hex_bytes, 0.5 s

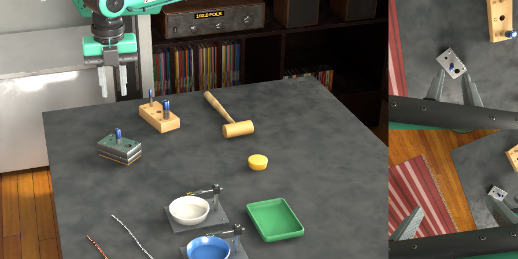R -397 427 1365, 0 100 0, 100 0 9, 110. L -186 609 1269, 0 100 2, 99 -1 15, 30. Camera 764, -1 49 87, 100 2 0

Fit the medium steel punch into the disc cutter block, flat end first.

done
